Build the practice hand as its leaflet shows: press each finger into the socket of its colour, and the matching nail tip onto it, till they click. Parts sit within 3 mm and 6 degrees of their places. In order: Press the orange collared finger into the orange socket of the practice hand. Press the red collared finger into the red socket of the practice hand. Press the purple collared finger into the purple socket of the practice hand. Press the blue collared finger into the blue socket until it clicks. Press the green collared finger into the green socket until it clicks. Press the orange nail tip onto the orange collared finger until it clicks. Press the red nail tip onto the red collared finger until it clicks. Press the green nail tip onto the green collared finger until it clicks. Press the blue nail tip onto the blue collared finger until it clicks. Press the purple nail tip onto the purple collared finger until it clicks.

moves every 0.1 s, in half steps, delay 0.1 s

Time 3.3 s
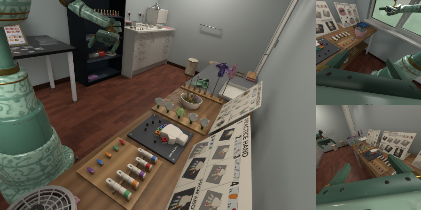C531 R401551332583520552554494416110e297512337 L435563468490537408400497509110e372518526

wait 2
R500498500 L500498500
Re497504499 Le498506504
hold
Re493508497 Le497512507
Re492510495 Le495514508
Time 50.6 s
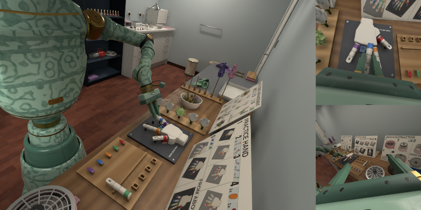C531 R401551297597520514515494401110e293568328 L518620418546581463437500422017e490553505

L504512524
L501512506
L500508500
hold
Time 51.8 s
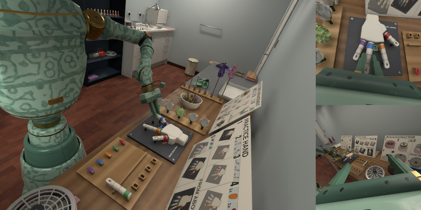C531 R401551297597520514515494401110e293568328 L519623422545581462436500423017e487551509

L513526490
L507524493
L504518497
L500514500
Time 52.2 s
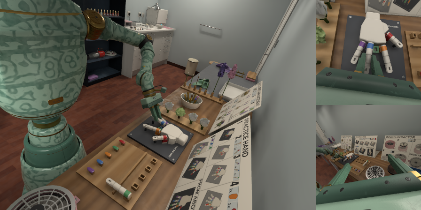C531 R401551297597520514515494401110e293568328 L521628420545581462436500423017e488554507

L500514500
L500514500
L500510500
L500506500
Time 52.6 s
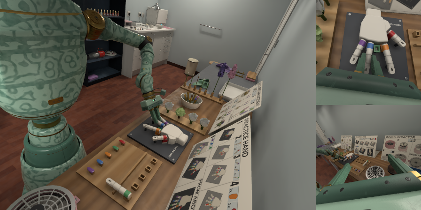C531 R401551297597520514515494401110e293568328 L521631420546581462436500423017e488555506

hold
hold
L500504500500500502510
L500504500500500502504
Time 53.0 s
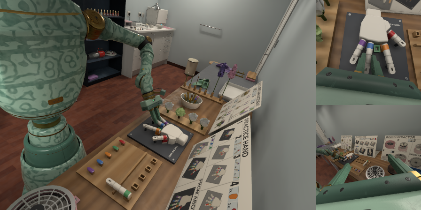C531 R401551297597520514515494401110e293568328 L521631420546580462436500423017e488556506

hold
hold
L498496502
L500480500
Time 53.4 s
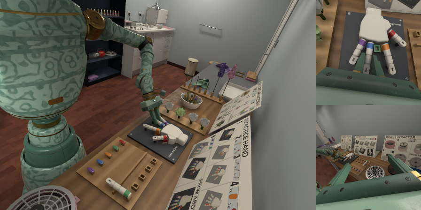C531 R401551297597520514515494401110e293568328 L521632420545581462436500423021e488556506

L505464493
L514466475493500505500
L524482460487500510500
L526498459488500512500
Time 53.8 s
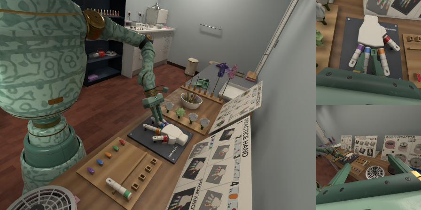C531 R401551297597520514515494401110e293568328 L523626417543580459436495423021e489554506

L521508468491500508500e513504478
L510516484494500503500
L501520494
L498528500
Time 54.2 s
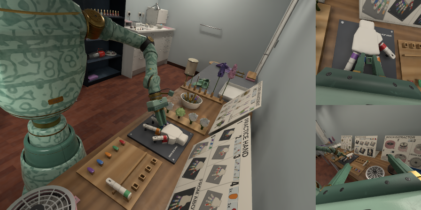C531 R401551297597520514515494401110e293568328 L527627411540580455437488423021e491555502

L498534500
L498534500
hold
hold
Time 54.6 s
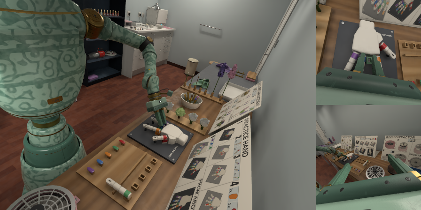C531 R400551297597519514515494401110e293568329 L527627412542579455437490423021e491556502

L498510498
L495488493
L482474462
L469466430500496500500
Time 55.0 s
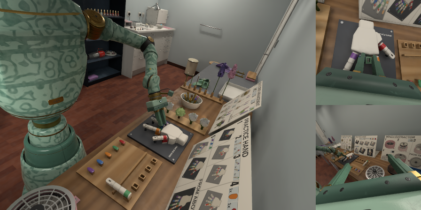C531 R401551297597520514515494401110e293568329 L527626410540580455437489423021e491555501

L457480408502492498500
L455492398504492497500
L455498398504494497500
L454498400504494497500
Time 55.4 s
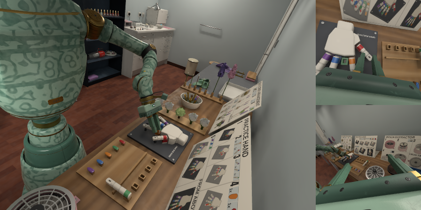C531 R401551296597520514515494401110e293568328 L518622390543580459440491420021e496562487

L451500398504492497500
L453500396504492497500
L453500396502492498500
L451498398501494496500
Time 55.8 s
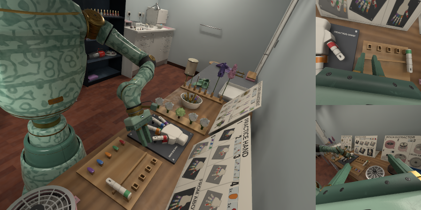C531 R401551297597520514515494401110e293568328 L507622366547581464445494417021e496571456

L451498398503494495500e473512381
L454498400504494497500e465504382
L453500398504492497500
L452500400501492496500
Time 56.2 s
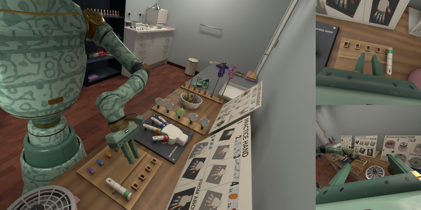C531 R401551297597520514515494401110e293568328 L498622347550581468449498414021e491573437

L458504414502494498500
L467510430502498498500
L482516460
L494516487
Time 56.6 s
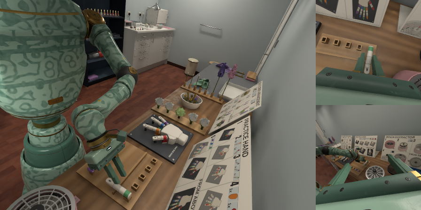C531 R401551296597520514515494401110e293568328 L489624329553580471452500412021e479573416

L500512500
L500508502
hold
hold
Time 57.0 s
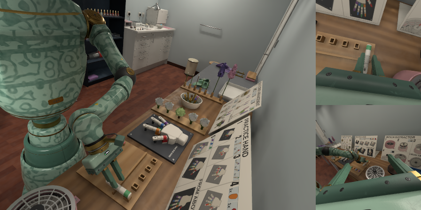C531 R401551297597520514515494401110e293568328 L489626329553580471452500413021e476573415

hold
L502514502500498500507
L502526502
L500530502
L500524502
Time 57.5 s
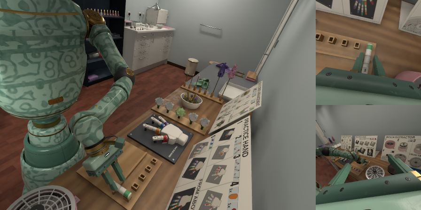C531 R401551297597520514515494401110e293568328 L490630329553580471452500412028e475575414

L500516500
L500510500
hold
L498502502
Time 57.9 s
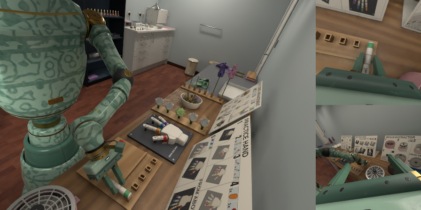C531 R401551297597520514515494401110e293568328 L490633329553580471452500412028e474576414

hold
L500500500
hold
hold
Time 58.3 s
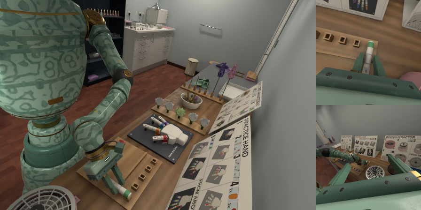C531 R401551297597520514515494401110e293568328 L490633329553580471452500412028e474576414

L500498502500500500472
hold
L500500500
hold
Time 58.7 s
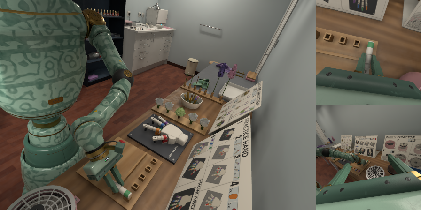C531 R401551297597520514515494401110e293568328 L490633329553580471452500412017e474576414

L498496500
L500480502
L503460504
L505446519
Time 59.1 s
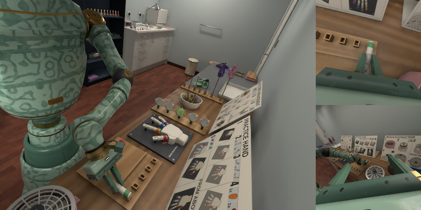C531 R401551296597520514515494401110e293568328 L490632329553580471452500412017e475575415

L511444541
L519462568
L526486589e553502581
L528498601
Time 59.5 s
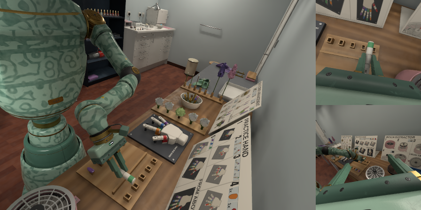C531 R401551296597520514515494401110e293568328 L492622337553580471452500412017e483574423

L529498603
L529500605
L529500607
L527500605
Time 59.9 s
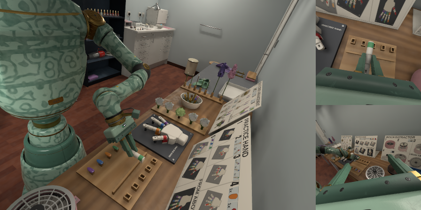C531 R401551297597520514515494401110e293568328 L498621358553580471452500412017e492574443

L527500603
L529500605
L529500605
L529500605500500500500
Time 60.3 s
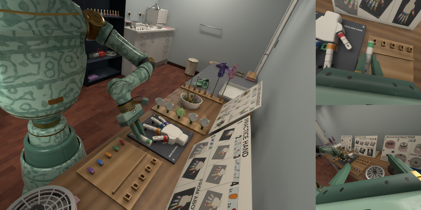C531 R401551297597520514515494401110e293568328 L504621383553580471452500412017e497570471

L527500605
L527498605
L526500601
L523502583
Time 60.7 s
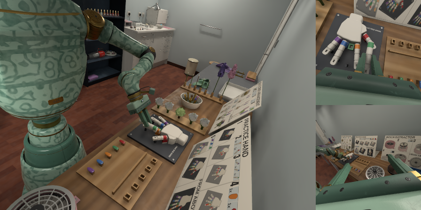C531 R401551297597520514515494401110e293568328 L510621406553580471452500412017e494561494

L516508560
L509512533502500500500
L504512512
L500510502
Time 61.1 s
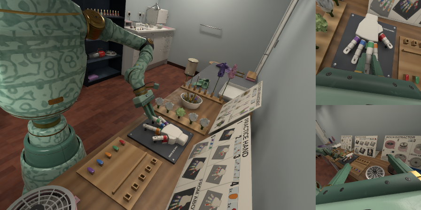C531 R401551297597520514515494401110e293568328 L513622416553580471452500412017e491558501

hold
hold
hold
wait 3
L508508497
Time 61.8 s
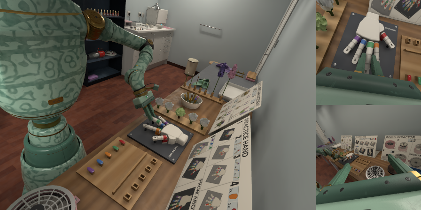C531 R401551297597520514515494401110e293568328 L513624416553580471452500412017e491558501

L515518492
L513524494
L508522497
L504518499
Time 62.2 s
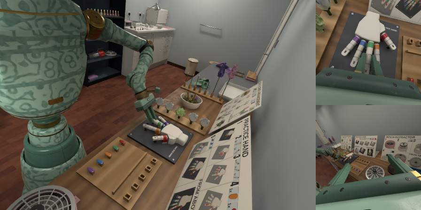C531 R401551297597520514515494401110e293568328 L515627415553580471452500412017e491560499

L500514500
L500512500
L498512500
L498510500
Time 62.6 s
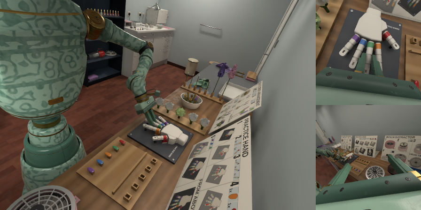C531 R401551297597520514515494401110e293568328 L516630415553580471452500412017e491561498

L500508500
hold
hold
hold
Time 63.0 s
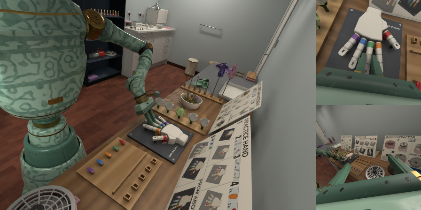C531 R401551297597520514515494401110e293568328 L516631415554579471452500412017e491562498

L498506500501500504510
L498506500501500504504
hold
hold
L502488500
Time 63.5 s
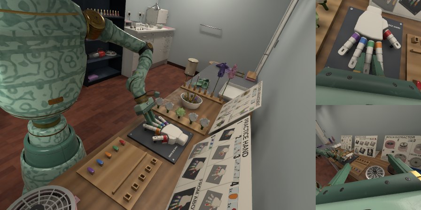C531 R401551297597520514515494401110e293568328 L516632415553580471452500412021e491562498

L502466500
L512460488496500501500
L528472471489500506500
L536490462485500508500
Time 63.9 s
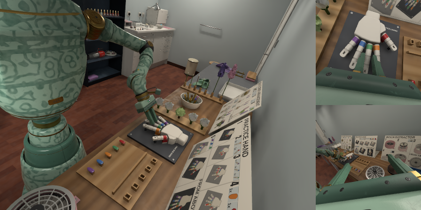C531 R401551297597520514515494401110e293568328 L517627414552580470452499412021e491560499

L533502466487500508500
L521512478493502505500
L511518490496502501500
L502524498498500500500e501504494
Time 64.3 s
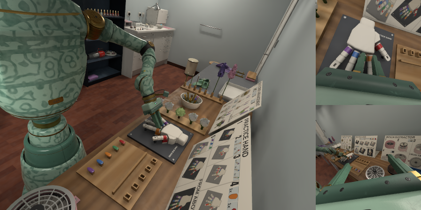C531 R401551297597520514515494401110e293568328 L524627407548580463452488413021e493561496

L502532498
L502534498
hold
hold
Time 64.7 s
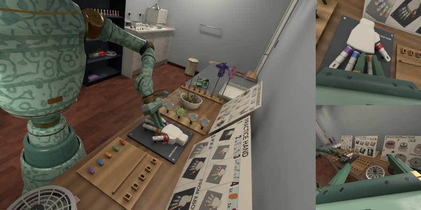C531 R400551297597519514515494401110e293568329 L523627407550578463452489413021e493560495

hold
L504514497
L499494494
L482478475499500504500
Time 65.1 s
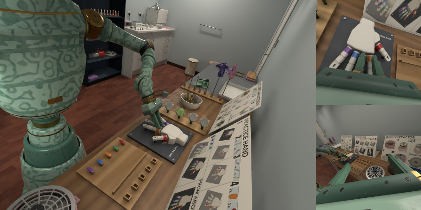C531 R400551297597519514515494401110e293568329 L523627407550579463452489413021e493560495

L459466456500500500500
L436472443504500497500
L427490435
L424500429504500499500
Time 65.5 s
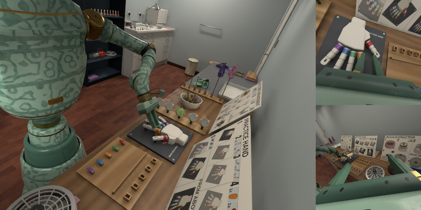C531 R401551297597520514515494401110e293568328 L516622399549580464452490413021e495562489

L424500431506500499500
L424500431506500497500
L424500431506500497500e492536400
L424500431506500499500
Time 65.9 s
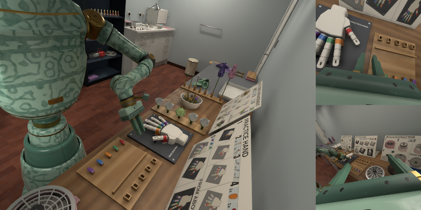C531 R401551297597520514515494401110e293568328 L497622383550580468452495412021e495574465

L424500429506500499500
L424502431506500497500
L429506436
L448518454502500500500
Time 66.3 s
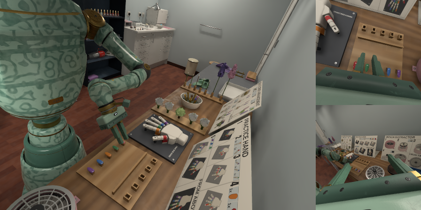C531 R401551297597520514515494401110e293568328 L481622368551581471452499412021e488580444

L470530474
L486528490
L496518499
L498510500
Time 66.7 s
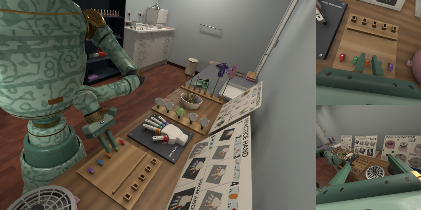C531 R401551297597520514515494401110e293568328 L476628363552581472452500412021e485583440

hold
hold
hold
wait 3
L498516498500500500503
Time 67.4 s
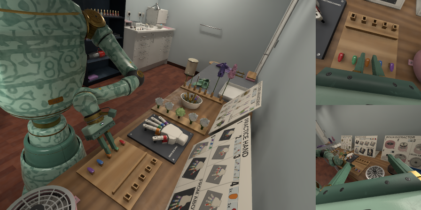C531 R401551297597520514515494401110e293568328 L475629363551581472452500412021e485583440

L495530497
L496528499
L498518500
L500510500
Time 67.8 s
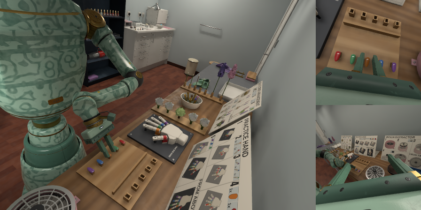C531 R401551297597520514515494401110e293568328 L475633362551581472452500412024e484584440

L500506500
hold
hold
hold
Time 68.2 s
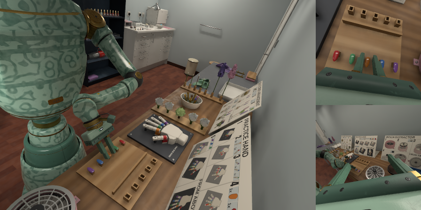C531 R401551297597520514515494401110e293568328 L475635362551581472452500412024e483585440

hold
hold
L500498502500500500476
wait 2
L498500500
L498492500
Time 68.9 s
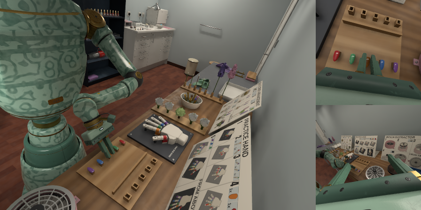C531 R401551297597520514515494401110e293568328 L475635362551581472452500412013e484585440

L500480500
L503462504
L508444511
L521444533500498500500
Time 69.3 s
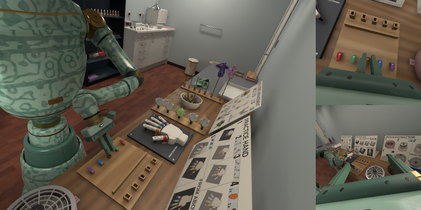C531 R401551297597520514515494401110e293568328 L475627363551581471452499412013e485583441

L542464562502492500500
L558484584502488500500
L565494593500488498500
L566498595500488498500
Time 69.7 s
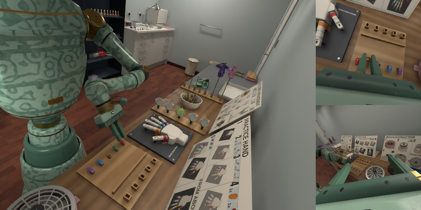C531 R401551297597520514515494401110e293568328 L485622376553581474457500410013e490580451

L564498595502488500500
L564498595502488500500
L566498595500488500500
L561502588500490500500
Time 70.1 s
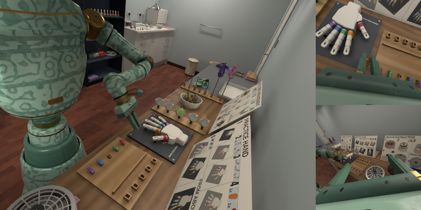C531 R401551297597520514515494401110e293568328 L500622399555581480466500406013e495571478

L548508571502492500500
L530514546502494500500
L513516520500496500500
L503514506
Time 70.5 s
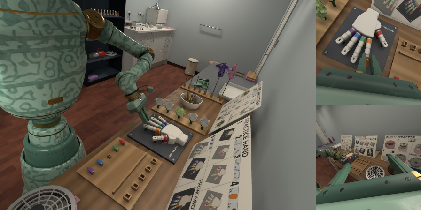C531 R401551297597520514515494401110e293568328 L507624409556581482470500405013e494567488

L500508500
hold
hold
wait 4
L500504502500502500500
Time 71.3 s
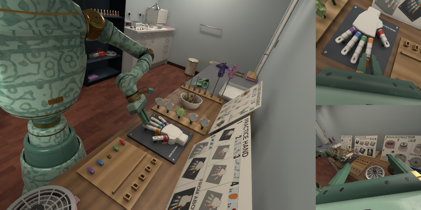C531 R401551297597520514515494401110e293568328 L508625409556581483470500405013e493568488

L501508504
L501508504500502500500
L500506502
L500508500
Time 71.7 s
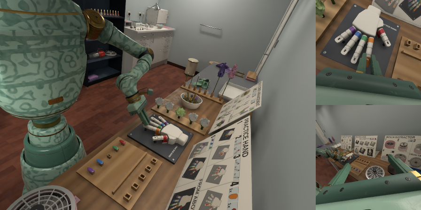C531 R401551297597520514515494401110e293568328 L508627410556581482469500405013e493568489

L500508500
L500510500
L500514502
L500518502e501500496
